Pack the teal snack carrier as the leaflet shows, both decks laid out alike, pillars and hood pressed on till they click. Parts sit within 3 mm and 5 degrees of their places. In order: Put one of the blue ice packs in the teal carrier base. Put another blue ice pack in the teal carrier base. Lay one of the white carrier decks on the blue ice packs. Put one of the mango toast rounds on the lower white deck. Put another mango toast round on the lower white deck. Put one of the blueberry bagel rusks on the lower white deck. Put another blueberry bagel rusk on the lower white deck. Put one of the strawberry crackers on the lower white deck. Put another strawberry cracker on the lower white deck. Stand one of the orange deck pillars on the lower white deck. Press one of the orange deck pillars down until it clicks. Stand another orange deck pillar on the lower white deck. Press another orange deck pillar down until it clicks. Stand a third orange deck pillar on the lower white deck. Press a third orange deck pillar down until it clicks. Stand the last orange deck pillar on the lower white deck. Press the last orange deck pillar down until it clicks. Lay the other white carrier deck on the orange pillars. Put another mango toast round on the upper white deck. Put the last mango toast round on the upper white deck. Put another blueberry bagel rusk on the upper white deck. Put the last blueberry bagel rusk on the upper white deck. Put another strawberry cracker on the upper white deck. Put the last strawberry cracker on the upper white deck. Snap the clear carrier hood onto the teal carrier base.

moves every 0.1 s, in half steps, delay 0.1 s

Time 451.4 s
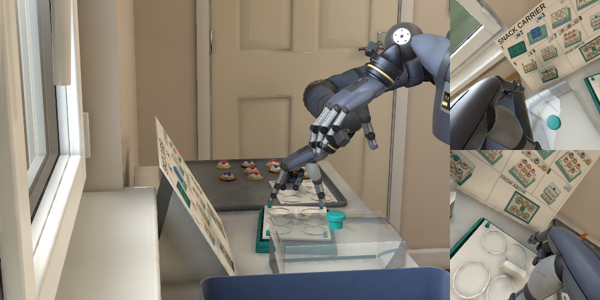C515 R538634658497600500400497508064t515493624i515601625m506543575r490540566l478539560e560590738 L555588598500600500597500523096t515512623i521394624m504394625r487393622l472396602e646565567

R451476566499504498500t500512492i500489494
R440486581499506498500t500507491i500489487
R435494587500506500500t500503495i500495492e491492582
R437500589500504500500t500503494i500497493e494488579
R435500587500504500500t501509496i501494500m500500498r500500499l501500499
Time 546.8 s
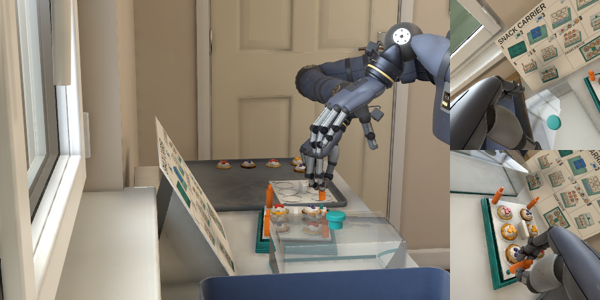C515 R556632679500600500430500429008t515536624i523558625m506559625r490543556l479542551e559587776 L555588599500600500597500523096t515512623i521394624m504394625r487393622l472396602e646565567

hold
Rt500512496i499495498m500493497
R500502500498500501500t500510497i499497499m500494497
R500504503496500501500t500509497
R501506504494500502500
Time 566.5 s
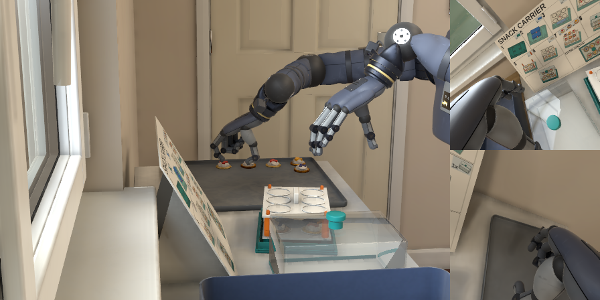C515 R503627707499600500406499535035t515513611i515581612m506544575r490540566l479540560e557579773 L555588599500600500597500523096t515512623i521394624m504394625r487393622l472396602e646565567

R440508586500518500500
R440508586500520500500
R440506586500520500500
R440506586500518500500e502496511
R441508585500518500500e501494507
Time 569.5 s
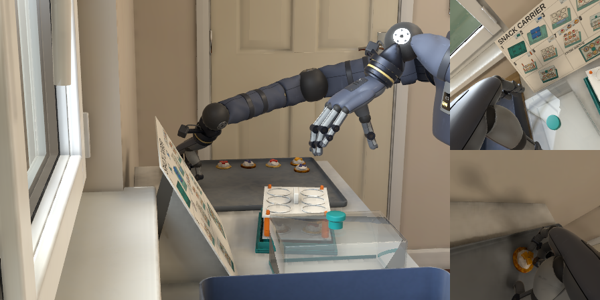C515 R470653755500600500428500570035t515512611i515581612m506543575r491540566l479539560e559589774 L555587599500600500597500523096t515512623i521394624m504394625r487393622l472396602e646565567

R491498508
R497500503
hold
hold
R497500503
R494502505
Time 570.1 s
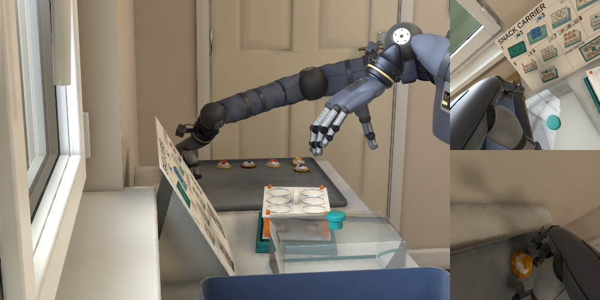C515 R469653756500600500428500570035t515512611i515581612m506544575r491540566l479539560e559588773 L555588599500600500597500523096t515512623i521394624m504394625r487393622l472396602e646565567

R495508504
R498516501t501504496i501496496
R500516500t501505495i501495495
R501512502500502500500i501496496
Rt500504499i500496499
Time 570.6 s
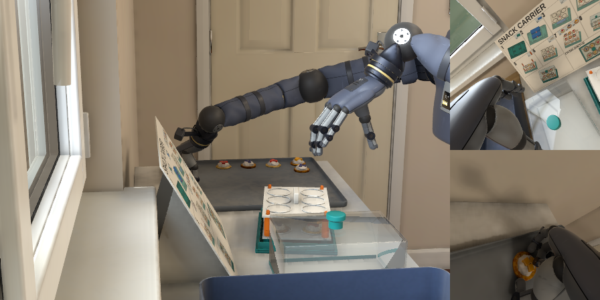C515 R468655756500600500428500570028t516517607i516577608m506543574r490540566l479539560e559589771 L555588599500600500597500523096t515512623i521394624m504394625r487393622l472396602e646565567

Rt501505500i501495500
R500506500
Rt500499500i500498500
Rt500501499m501500500
Rt500503499i500496499m500500497r500500497l501500498
R502500499t500504499m500500497
R502490499t500504499m500500497r500500497l501501497
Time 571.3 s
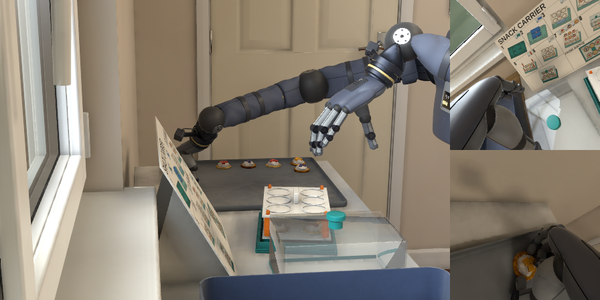C515 R468655756500600500429500570024t516519606i516573607m506543572r491540564l479539558e559590771 L555588599500600500597500523096t515512623i521394624m504394625r487393622l472396602e646565567

R500470500m500500497r500500497l501500497
R500448500500498500500m500500497
R505430496500484500500m500500497r499500497l500500498
R509420487498470501500
R519424470500464500500m500500497r500501498l500501498
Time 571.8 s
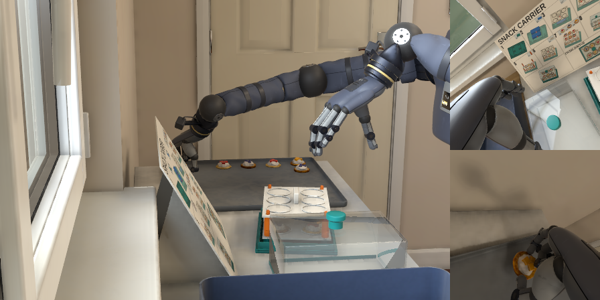C515 R468645756500600500425500566023t517520606i516573608m506543568r490540561l479539555e559585777 L555588598500600500597500523096t515512623i521394624m504394625r487393622l472396602e646565567

R529436451499462498500e510470542
R539454435499462498500e506474532
R542470427500462500500m500501499r499501499l500501499
R545482421500462500500
R547490423499462498500
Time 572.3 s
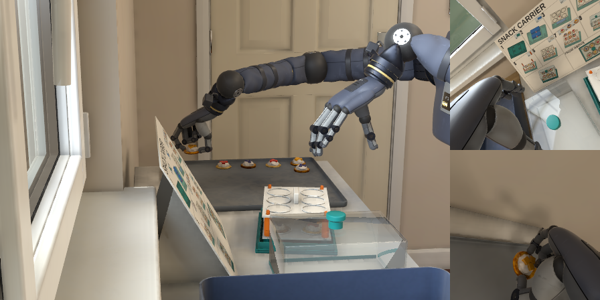C515 R478630740499600500406499533023t517520606i516573608m506544564r490541558l479541553e561579788 L555588598500600500597500523096t515512623i521394624m504394625r487393622l472396602e646565567

R548496421499462498500r500501499
R547496420499462498500
R547496420499462498500e496494493
R547496420500464500500
R547494420500462500500
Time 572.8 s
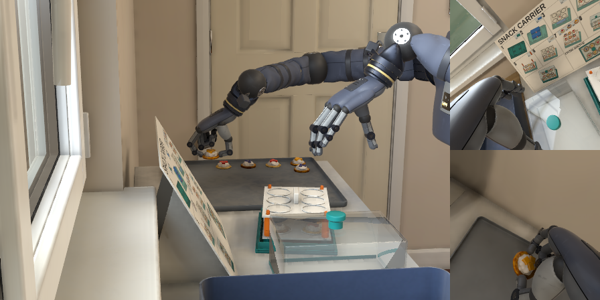C515 R492628718500600500400500497023t517520606i516573608m506544564r490542558l479541552e561579787 L555588599500600500597500523096t515512623i521394624m504394625r487393622l472396602e646565567

R548496421499462498500
R548496421499462498500
R548496421500462500500
R547494420500462500500e491496471
R547494420500462500500e490494467
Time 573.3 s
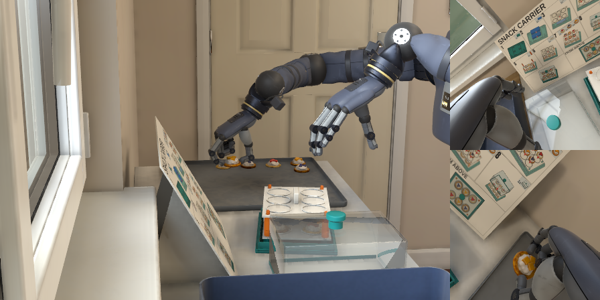C515 R504627698500600500406500465023t517520606i516573608m506544564r490542558l479541552e559580782 L555588599500600500597500523096t515512623i521394624m504394625r487393622l472396602e646565567

R547494420500462500500e491500465
R547496423499464498500e491500463
R547496423499464498500
R547496423500462500500
R547500420500462500500
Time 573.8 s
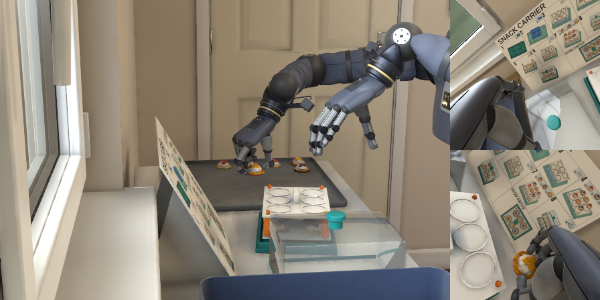C515 R519626675500600500427500432023t517520606i516573608m506544564r490542558l479541552e556579768 L555588599500600500597500523096t515512623i521394624m504394625r487393622l472396602e646565567

R545506424500464500500
R539516438497468500500t499502500i501495498
R527524455497474500500
R513516478500484500500
R503504495
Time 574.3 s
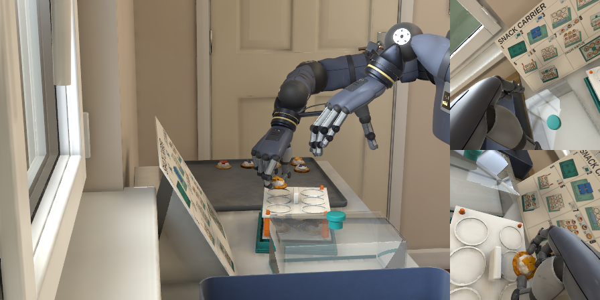C515 R529629658500600500450500413024t516520607i517573607m506544564r490542558l479541552e556583758 L555588598500600500597500523096t515512623i521394624m504394625r487393622l472396602e646565567

hold
hold
R501514502e500500503
R501526502
R501526502
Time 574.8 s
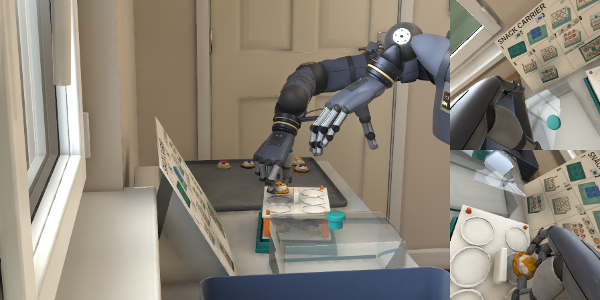C515 R529632658500600500451500413024t516520607i517573607m506544564r490542558l479541552e556583758 L555588599500600500597500523096t515512623i521394624m504394625r487393622l472396602e646565567

R500520500i500497499
R500514500t500501500i500499500
R501508502t500499500i500501500
R501502502t499498500i500502500
R500498500t499496500i500504500
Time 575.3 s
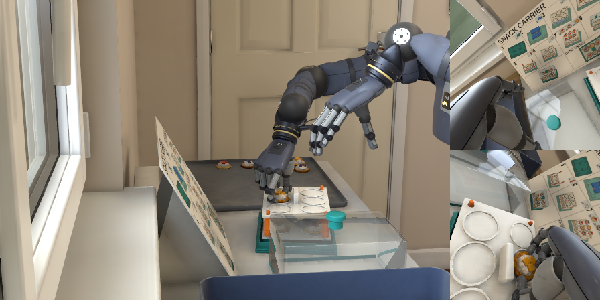C515 R529636658500600500451500413024t516519607i517573607m506544564r490542558l479541552e556585758 L555588599500600500597500523096t515512623i521394624m504394625r487393622l472396602e646565567

Rt499495501i499504500
Rt500497501m500500501r500500501l500500501
Rm500499503r500500502
Rt500499500i500501500l500500502
R501496502t500497503i499504505m500499504r500499503
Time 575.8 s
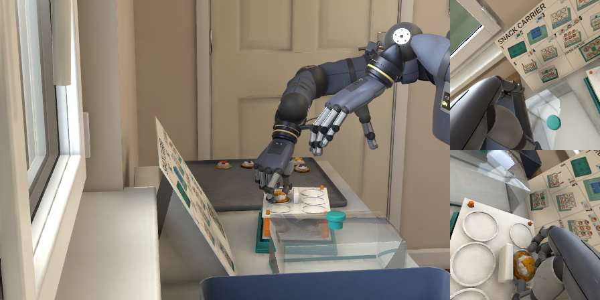C515 R529635658500600500451500413031t515515608i516578607m506544567r490542559l478541554e556585758 L555588599500600500597500523096t515512623i521394624m504394625r487393622l472396602e646565567

R501474502m500500505r500498503l500500502
R501450507500502500500t500497504m500500505r500498504
R507444539498504501500t500499502m500500504l500500502
R513452576500506500500m500500503r500500502
R517470599500508500500r500500502l500500502e511484596
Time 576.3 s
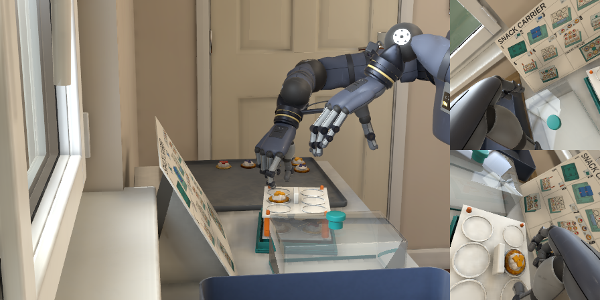C515 R530626663500600500449500414036t515511612i515582612m506543573r490540564l478541556e556581762 L555588598500600500597500523096t515512623i521394624m504394625r487393622l472396602e646565567

R520490609499508498500t500501499e521486606
R520500612500508497500r500500502e530496609
R520502612502508499500l501498502e539500606
R520504612502508499500e546498603
R520506612502508499500e554496599
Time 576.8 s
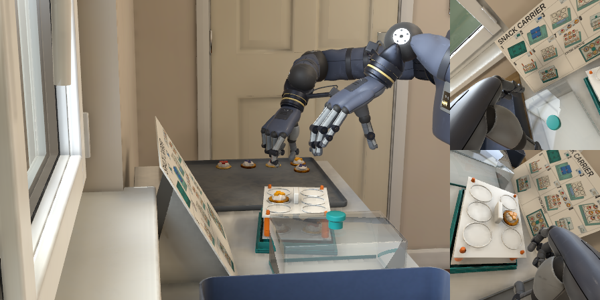C515 R535623696500600499442499419035t515512611i515582612m506543574r490540566l479539559e565578796 L555588598500600500597500523096t515512623i521394624m504394625r487393622l472396602e646565567

R520504612500508500500e564492598
R522504611500508500500
R522504611502508499500
R522504611502508499500
R520504612502508499500
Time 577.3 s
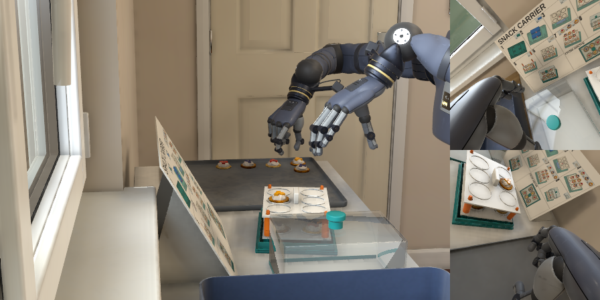C515 R540624724499600499436499423035t515512611i515582612m506543574r490540566l479539559e580577817 L555588599500600500597500523096t515512623i521394624m504394625r487393622l472396602e646565567

R519502611502508499500
R520504609502508499500
R520504609500508500500
R520502609500508500500
R520502612502508499500
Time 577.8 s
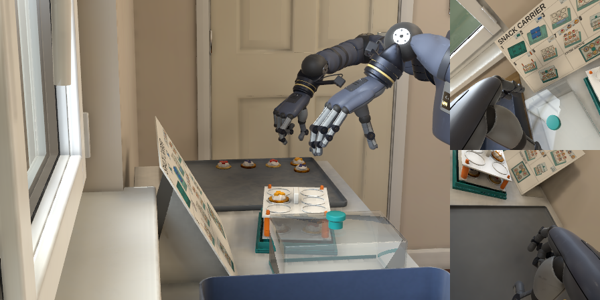C515 R545625754499600500430499428035t515512611i515582612m506543574r490540566l479539559e608571835 L555588599500600500597500523096t515512623i521394624m504394625r487393622l472396602e646565567

R520504612500508497500
R520504609499508498500e591480514
R519510608500508500500
R518520606500508500500
R518542598502508499500
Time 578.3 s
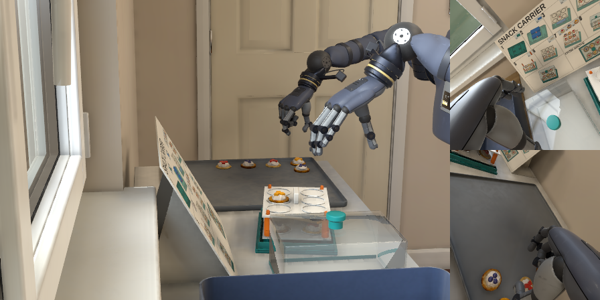C515 R551628788500600499424499435035t515512611i515582612m506543574r490540566l479539559e637564840 L555588599500600500597500523096t515512623i521394624m504394625r487393622l472396602e646565567

R515560582502506499500
R509566550500506500500
R504562523
R502538506503502500500
hold
